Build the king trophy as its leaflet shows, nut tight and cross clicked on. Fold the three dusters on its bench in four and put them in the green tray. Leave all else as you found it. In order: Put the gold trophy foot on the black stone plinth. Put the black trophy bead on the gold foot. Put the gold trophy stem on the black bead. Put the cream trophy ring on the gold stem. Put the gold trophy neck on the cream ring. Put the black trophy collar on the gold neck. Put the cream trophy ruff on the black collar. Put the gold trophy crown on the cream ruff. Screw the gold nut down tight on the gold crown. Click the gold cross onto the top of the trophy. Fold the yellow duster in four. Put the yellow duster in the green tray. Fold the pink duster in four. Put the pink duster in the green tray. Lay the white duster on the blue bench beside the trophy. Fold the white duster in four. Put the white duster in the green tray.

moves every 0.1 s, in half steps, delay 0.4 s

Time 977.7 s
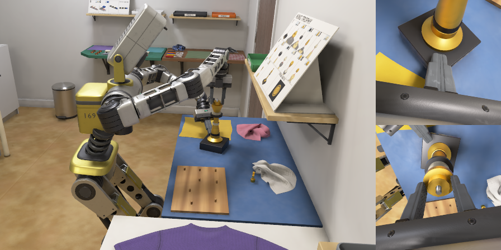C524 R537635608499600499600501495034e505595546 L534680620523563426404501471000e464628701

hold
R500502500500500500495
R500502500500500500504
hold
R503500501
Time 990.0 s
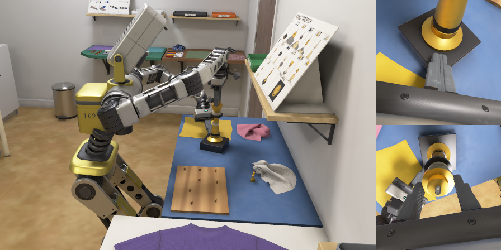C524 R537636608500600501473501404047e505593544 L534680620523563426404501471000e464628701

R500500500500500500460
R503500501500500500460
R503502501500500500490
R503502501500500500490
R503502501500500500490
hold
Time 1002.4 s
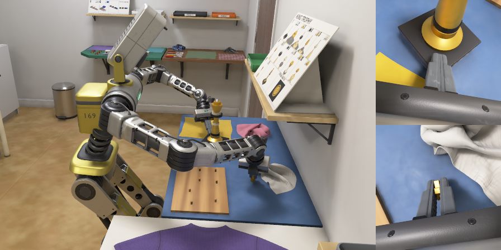C524 R570683537516587547595500469007e497628476 L534680620523563426404501471000e464628701

R431442514
R435438521501500502500
R447434530501502502500
R459430541501504502500
R472426549501504502500e515464514
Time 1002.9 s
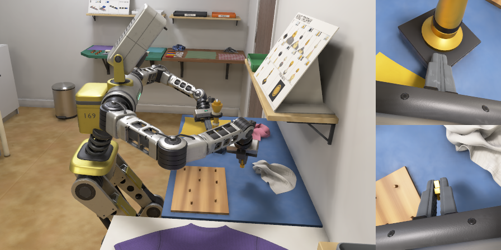C524 R552664538516587547595499469007e488621465 L534680620523563426404501471000e464628701

R480426555500506500500e522460522
R484426556500506500500e527456531
R484428556501506502500
R486428555500506500500
R485430557500506500500
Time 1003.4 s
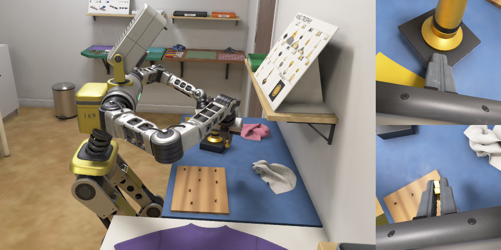C524 R542646547517587547594500466007e490612467 L534680620523563426404501471000e464628701

R486438566500506500500
R489448575
R492466585500502500500
R496484590
R499500593502502499500
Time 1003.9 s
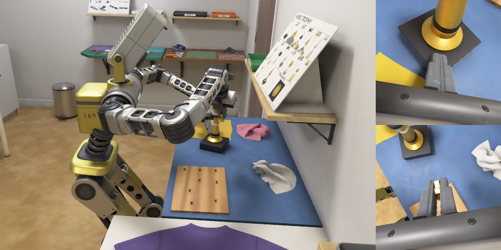C524 R537627563520587545592500460007e497600478 L534680620523563426404501471000e464628701

R501506592
R500506584
R498506572
R500506557
R501504542e504490537
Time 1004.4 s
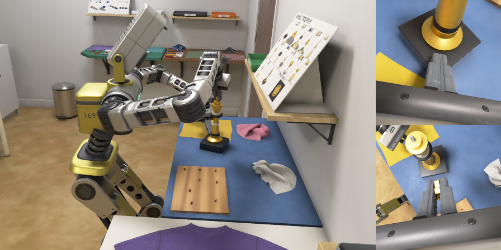C524 R535621586521587545591500458007e505594497 L534680620523563426404501471000e464628701

R501502523
R502500506
hold
hold
R504502505
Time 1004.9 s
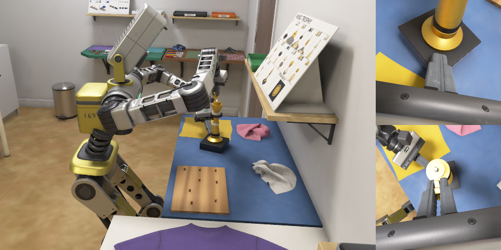C524 R535622603521587545591500458007e508592509 L534680620523563426404501471000e464628701

R506502511
R509502516
R510502518
R511504520
R511504520
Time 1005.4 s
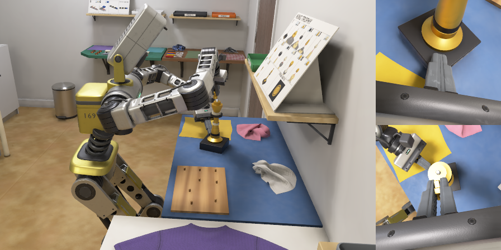C524 R535622604521586546591500458007e508592510 L534680620523563426404501471000e464628701

R510504518
R509504514
R505508509
R504508505
R503506501
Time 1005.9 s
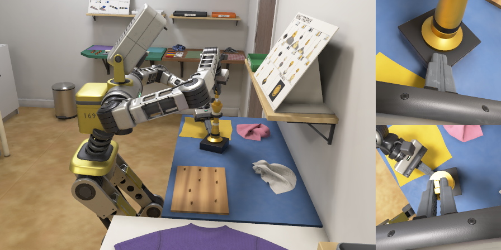C524 R538623608521587545591500458007e509592516 L534680620523563426404501471000e464628701

hold
hold
hold
hold
hold
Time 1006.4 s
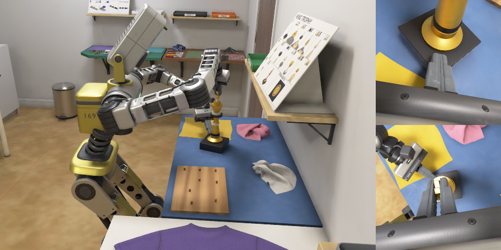C524 R539624610521586546591500458007e509593517 L534680620523563426404501471000e464628701

R500502500
R501504502
R503504501
R503504501
R502504499
R500506500
hold
R503506501
hold
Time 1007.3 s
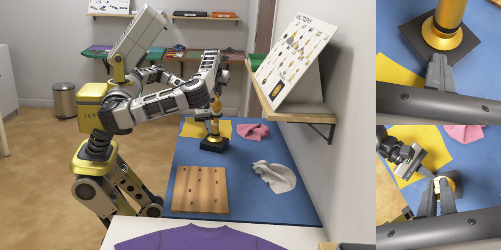C524 R539625610521586546591500458007e509593517 L534680620523563426404501471000e464628701

R502504499
R500504500
R500506500
hold
R503504501
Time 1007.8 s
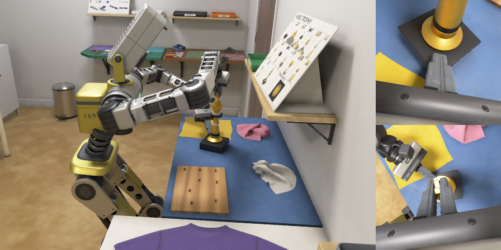C524 R539626610521586546591500458007e509594516 L534680620523563426404501471000e464628701

R503504501
R502506499
hold
R502506499
R503508501
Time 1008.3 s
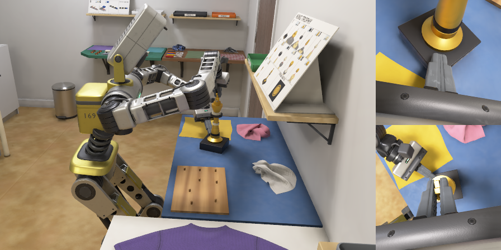C524 R538627610521586546591500458007e509594516 L534680620523563426404501471000e464628701

R503502501
hold
hold
hold
hold
hold
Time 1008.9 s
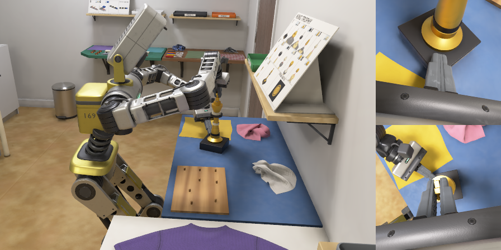C524 R539627610521586546591500458007e509594516 L534680620523563426404501471000e464628701

hold
R502508499
R502514499
R502518499
R502520499
R502522499
hold
R502522499
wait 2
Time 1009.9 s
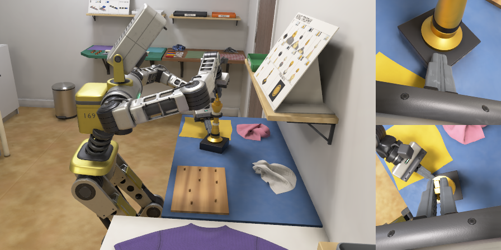C524 R538627610522586546591500458007e509595516 L534680620523563426404501471000e464628701

R502524499
hold
R502524499497500503500
hold
R502522499
hold
R502524499
hold
hold
R502522499
R502518499
R502516499
hold
R502514499
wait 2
R502510499
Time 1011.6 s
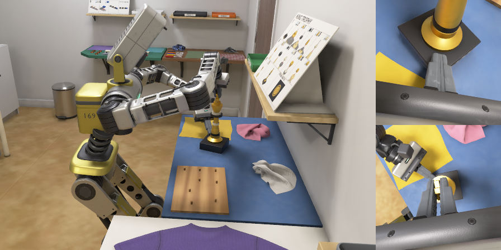C524 R538627610521586546591500458007e509594516 L534680620523563426404501471000e464628701

R502508499
R502506499
hold
hold
R502504499
R502500499
R502498499
R502496499
hold
hold
R502500499
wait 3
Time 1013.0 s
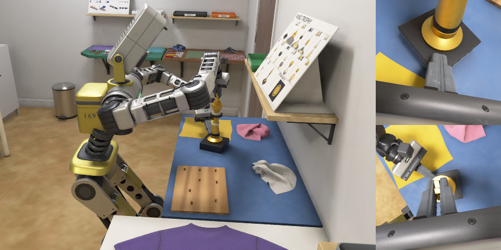C524 R538627610521587545591500458007e509594517 L534680620523563426404501471000e464628701

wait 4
R502500499500500500526
hold
hold
hold
R501504502
hold
R501502502
hold
hold
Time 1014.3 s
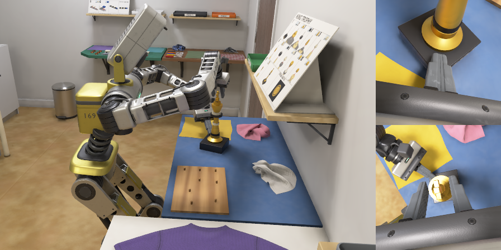C524 R539627610521587545591500458033e509594516 L534680620523563426404501471000e464628701

R496492489 L492500515
R490482476 L487482532
R483476461 L483458545504496501500
R478476452499502503500 L478442555507488502508
R476482447497508505500 L475442552511480507500
R478488444496512506500 L475450546513474508504
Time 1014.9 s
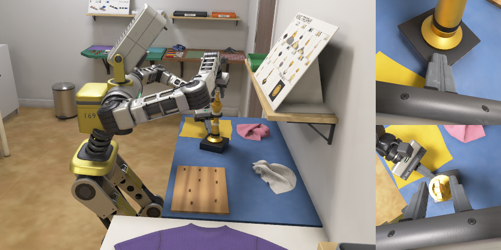C524 R538626608521587545591500458033e509593514 L533679623522564426404500471000e461627702

R478496446494516508500 L475456540516472510500
R480500452492520509500 L476458535516470510504
R483504453490520509500 L477460533516470510500
R483506455491520511500 L478462530514470512503
R481506456493520511500 L482464523513470513500
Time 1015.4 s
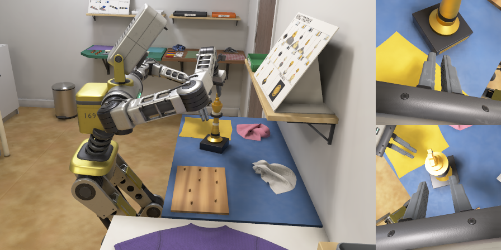C524 R531621593521589541587503450033e506591502 L526664637532573439412499453010e446618706

R481504456492520509500 L487466517511470515500
R481504456492520509500 L489468512509470516500
R483506455490520509500 L490470508507470517504
R483506455490520509500 L490472503507470517500
R482504457493520511500 L492472502506470519500
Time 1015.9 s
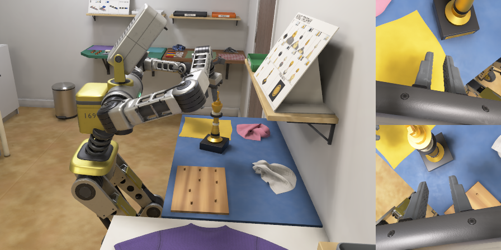C524 R527622582520593532576506436033e502588495 L521654644538583458427498432017e440616706

R482504457493520511500 L494472502506470519500
R481504456492520509500 L494472500506472519504
R481504456492520509500 L492472501506472519500
R481504456493520511500 L492472501506470517500
R481504456491520511500e482492478 L492472501506470517500
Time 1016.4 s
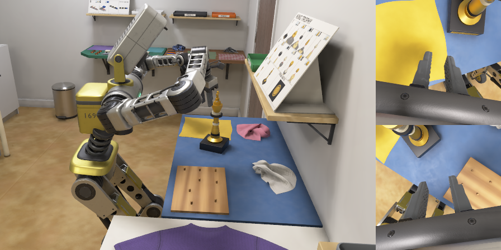C524 R522623570517596521562507422033e499587488 L518646646533591474450493413021e449616706

R481504456490520509500 L491472499506470519504
R479504456492520509500 L491470499506470519500e545480483
R481506456493520511500 L492470501506472519500e543480482
R481504456493518511500 L492470501506472519500e542482480
R482502457492518509500 L491472499506472517503e532478483
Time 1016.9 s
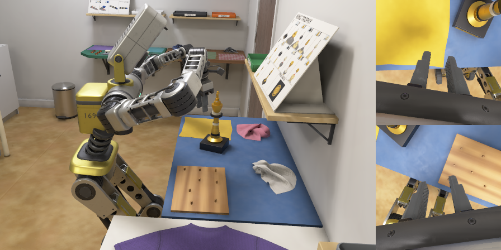C524 R517624557511599511545505411033e494586482 L516638646522597487478492403029e463615702

R481502462492518509500 L491474499507474515500e525474486
R483502468494516508500 L492476501504476513500e513470489
R489504474496512506500 L496482499504482511500e506468492
R492502482495508504500 L496488499503488510500e502472493
R496500489 L497494499501494504500e501484496
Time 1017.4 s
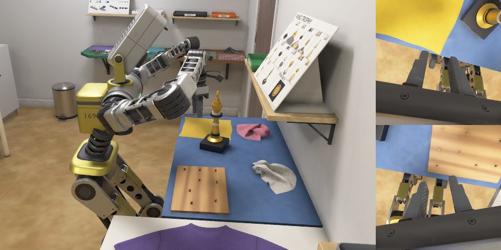C524 R512625545504600504528502404033e489586476 L513630646508600497506496400032e472609698

hold
L500500500500500500500
hold
hold
R499500503500502500500 B500500504
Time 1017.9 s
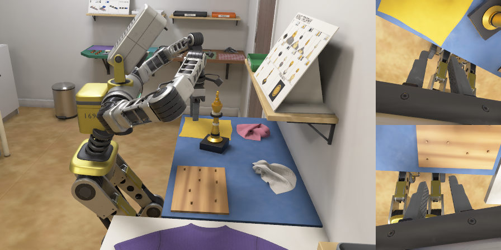C524 R509625540500600500520500402033e487587473 L512626645500600500519500402032e473603697

B500500510
R500500500500500500500 B500500517
B500500524
R500500500 B500500531
R501500502 L499500503 B500500537
B500500543
